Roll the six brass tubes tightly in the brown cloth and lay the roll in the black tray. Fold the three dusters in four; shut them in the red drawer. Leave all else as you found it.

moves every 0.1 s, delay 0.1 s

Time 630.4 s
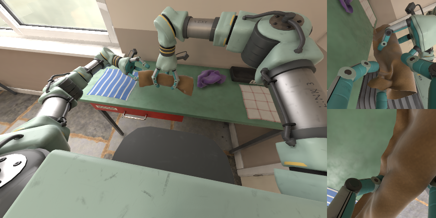C557 R502597353499600500484500401048t500500642i536532646m464530646e560532313 L477593363590515459518402503032t500545647i512493647m488493647e403579319 E510556

L498496496
L498496496
hold
hold
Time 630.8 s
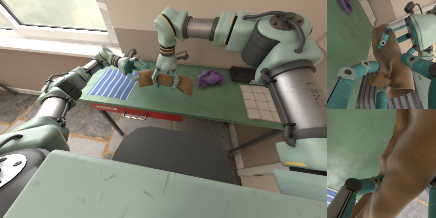C557 R502597353499600500484500401048t500501642i536532646m464531646e560532313 L476592362590515459518402503032t500545647i512493647m488493646e402579319 E510556

hold
Lt500489500
Lt500486503
Lt500486502
Lt500484501
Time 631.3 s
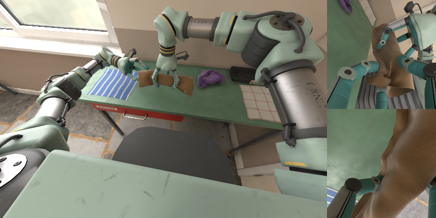C557 R502597353499600500484500401048t500501642i536532646m464531646e560532313 L476592362590515459518402503025t500535648i512493647m488493646e402579318 E510556

Lt500481498
hold
Lt500491498
hold
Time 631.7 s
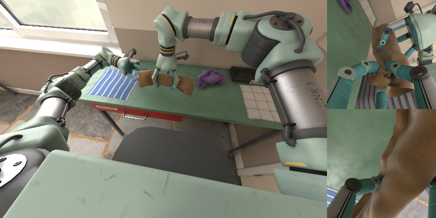C557 R502597353499600500484500401048t500501642i536532646m464531646e560532313 L476592362590515459518402503012t500515647i512493647m488493646e402579318 E510556

hold
Lt500494500i495503500m504502500
hold
Li495503500
Lt500494500i495503500m504503500
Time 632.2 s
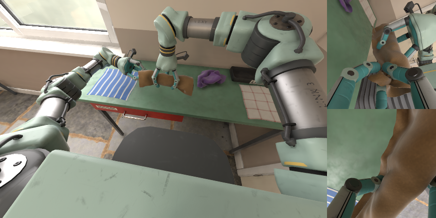C557 R502597353499600500484500401048t500501642i536532646m464531646e560532313 L476592362590515459518402503004t500509647i508495647m491494647e402579318 E510556

Lt500494499i494503499m504503500
Lt500493499i494504499m505503500
Lt500497498i493505498m506504499
Li497503498m507505498
Lt500490495i489507493m510506494
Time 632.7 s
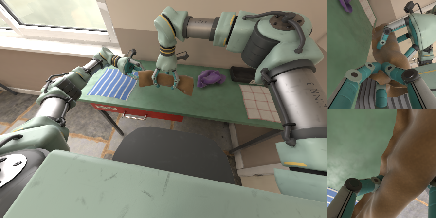C557 R502597353499600500484500401048t500501642i536532646m464531646e560532313 L476592362590515459518402503001t500508649i507495649m492495649e402579318 E510556

Lt500478488i475514481m524514482
Lt500468478i464521466m534520467
Lt500466475i462523461m537522462
L501498498501500500500
Li465523463
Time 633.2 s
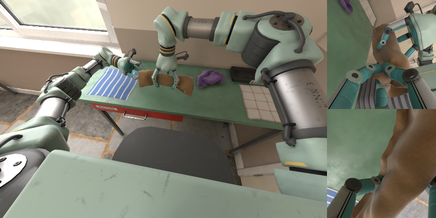C557 R502597353499600500484500401048t500501642i536532646m464531646e560532313 L475592362590515459518402504000t500508648i503495647m493496648e402579318 E510556

Li466523464
hold
hold
hold
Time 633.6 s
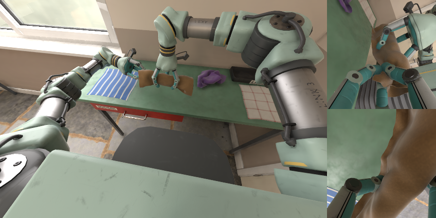C557 R502597353499600500484500401048t500501642i536532646m464531646e560532313 L476592362590515459518402503000t500508648i502496646m493497648e402578318 E510556

hold
hold
hold
hold
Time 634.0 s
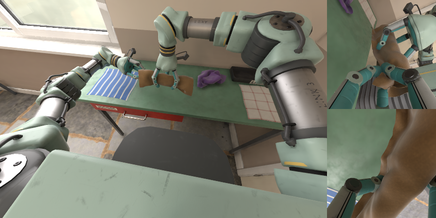C557 R502597353499600500484500401048t500501642i536532646m464531646e560532312 L475592363590515460518402503000t500507648i500495646m491498648e402579318 E510556

Rm500486500 L502500498500500501500i469523466
Rm500483500 Li473524469
Rm503481500 Li476523471
Rm504480499 Lt500474480i481523474m542511464
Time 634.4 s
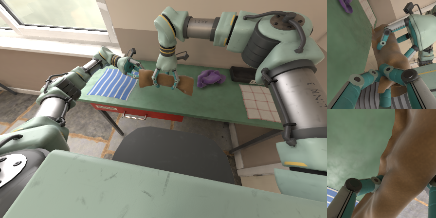C557 R502597353499600500484500401048t500501642i536532646m464531646e560532313 L476592363590516460518402503001t500500645i489494640m488506647e402578318 E510556

Rm501483499 Lt500484487i490522481m530501477
Rm504481498 Li491522483
Rm507479497
Rm510478496 Lt500486488i490524482m532503473
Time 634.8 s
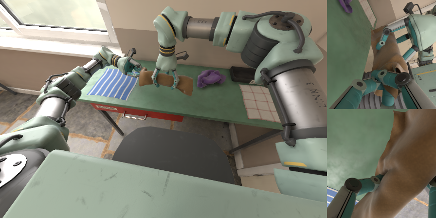C557 R502597353499600500484500401047t500499643i536532646m464528647e560532313 L476592363590515460518402503016t500488639i479494634m498515641e402578318 E510556

Rm511477495 Lm533503472
hold
Rm511477495 Lt500486487m534503472
hold
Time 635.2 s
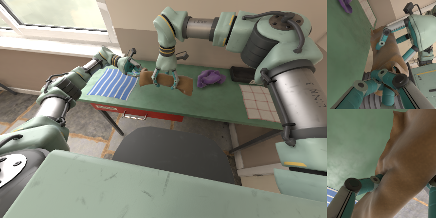C557 R501597353499600500484500401046t500498644i536532646m465526646e560532313 L476592363590515460518402503017t500488640i478494635m497515641e402578318 E510556

Li491524481
Rm509478496
hold
Rm509478497
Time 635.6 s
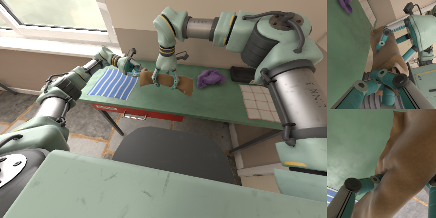C557 R502597353499600500484500401045t500498644i536532646m466525646e560532313 L476592363590515460518402503018t500488640i478495635m498515641e402578318 E510556

Rm508478497
Li494521484m531500475
Li494521485m531499476
Lt500489489
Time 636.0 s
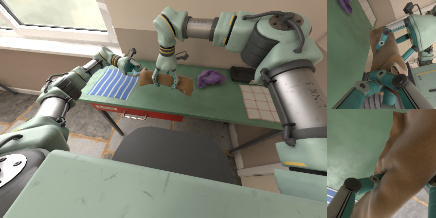C557 R502597353499600500484500401045t500497644i535532646m466524647e560532313 L476592363590515460518402503022t500485638i476496632m500519639e402578318 E510556

Rm509478495
hold
hold
Rm508479495
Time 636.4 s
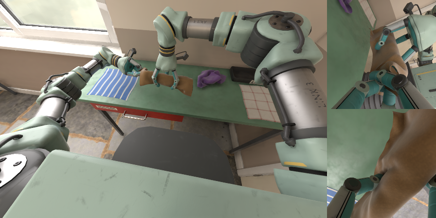C557 R502597353499600500484500401045t500497644i535532646m466524647e560532313 L476592363590515460518402503023t500485638i475497632m500519639e402578318 E510556

hold
hold
Lt500488489
hold
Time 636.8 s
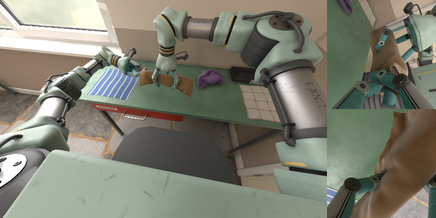C557 R502597353500600500484500401045t500497644i535532646m466524646e560532313 L476592363590515460518402503022t500486638i475497632m500519638e402579318 E510556

hold
hold
Rm507479496
hold
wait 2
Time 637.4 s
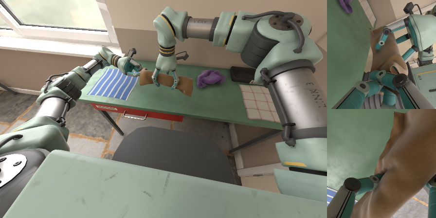C557 R502597353500600500484500401045t500497645i535532646m466523646e560532313 L476592363590515460518402503022t500486639i475497632m500519638e402578318 E510556

Rm506480496
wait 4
Rm506480497
hold
Rm504481497
Rm501488499
Rm499493500
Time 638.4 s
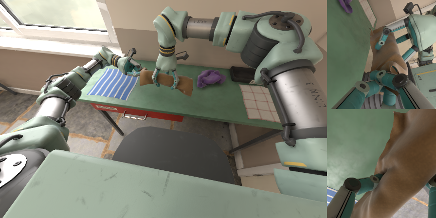C557 R502597353499600500484500401045t500497645i535532646m466524647e560532313 L476592363590515460518402503022t500486639i475497632m500519638e402578318 E510556

Rm499495500
Rm499495499
Rm499494500
hold
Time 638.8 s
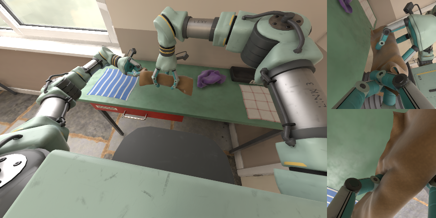C557 R502597353499600500484500401046t500499644i536532646m465528647e560532313 L476592363590515460518402503022t500486639i475497632m500519638e402578318 E510556

hold
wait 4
L499499500
L500500501
L500501502
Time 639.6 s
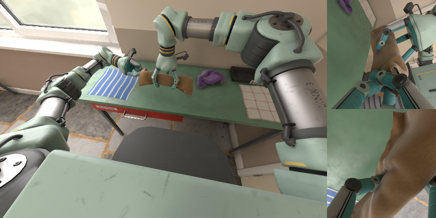C557 R502597353500600500484500401047t500499644i536532646m464528647e560532313 L476592363590515460518402503022t500486639i475497632m500519638e402578318 E510556

L500503504
L500504505
L500504505
L500505505t500487488
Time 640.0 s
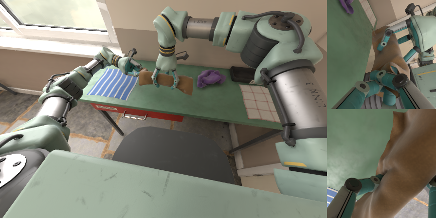C557 R502597353500600500484500401047t500499644i536531646m464528647e560532313 L476593364590515460518402503022t500486639i475497632m500519638e404578319 E510556

L500505504
L500506504
L499506503
L499507503
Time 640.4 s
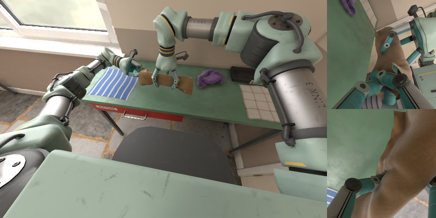C557 R501597353500600500484500401047t500499644i536531646m463529647e560532313 L477595366590515459518402503022t500487639i475497632m500519638e406579321 E510556

L499507502
L499508502
L499508502501499501500
L498508502
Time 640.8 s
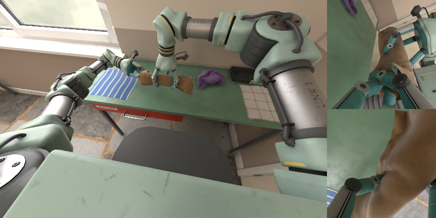C557 R501597353500600500483500401047t500499644i536531646m463529647e559532313 L477597367590515459517402503022t500487639i475497632m500519638e409579322 E510556

L498508501
L498508501
L498507501
Ri500489501 Lt500491491i496519487m528498479
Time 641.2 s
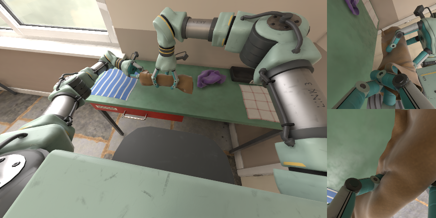C557 R502597353500600500483500401048t500499644i536531646m462529647e559532313 L477600368590515460517402503026t500483636i474498631m502520637e410580322 E510556

Li497519488m527497480
Ri500490501 Lt500493493
Ri499482500 Lt500495495
Ri496480499
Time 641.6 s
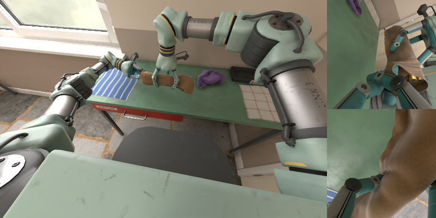C557 R502597353500600500483500401048t500499644i536531646m462529647e560532313 L476601368590515460518402502029t500481634i473498630m503521636e411580322 E510556

Ri492478498
Ri498484499
Ri500490500
Ri501492500
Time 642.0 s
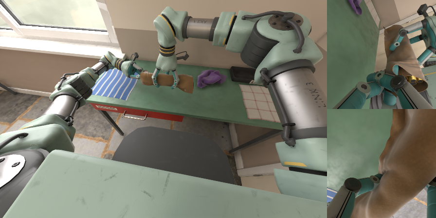C557 R502597353500600500483500401047t500498644i535528647m463529647e560532313 L476601368590516460518402502029t500481634i473499630m503521636e411580323 E510556

Lt500494495
Ri500492500
Li498518489
Lt500493493
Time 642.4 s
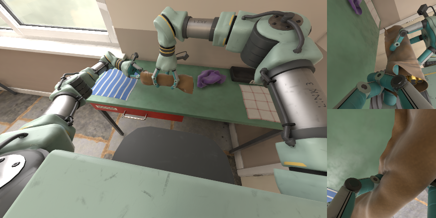C557 R502597353500600500483500401047t500498644i535530646m462529647e560532313 L476601368590516460518402502028t500482635i473499630m503521636e411580323 E510556

Lm527496481
L500499497
L498500497
L496501496
L494503495
L493504495
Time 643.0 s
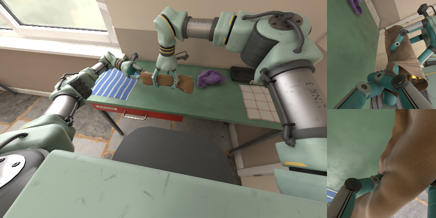C557 R502597353500600500483500401047t500498644i535530646m462529647e560532313 L476601368590516460518402502028t500482635i473499630m503522635e411580322 E510556

L493505494
L493504495
L494504495
hold
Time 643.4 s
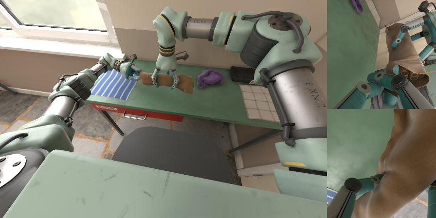C557 R502597353500600500483500401047t500498644i535530646m462529647e560532313 L474603367590515460518402502028t500482635i473499630m503522635e409580321 E510556

hold
hold
L498500498
hold
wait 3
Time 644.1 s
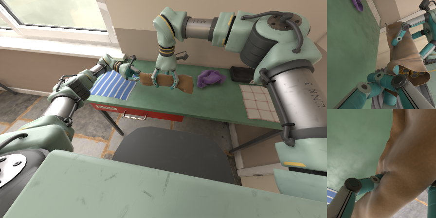C557 R501597353500600500483500401048t500498644i535530646m462529647e559532313 L473604367590515460518402502029t500482634i473499629m503522635e409581321 E510556

Lt500494493i498515491m525496482
Lt500507502i508509501m514491493
Lt500527510i528497513m494481506
Lt500540515i537490516m479473511
Lt500538513i542487517m478469511
Lt500536509i539488514m481465508
Lt500525502i526495506m491474502
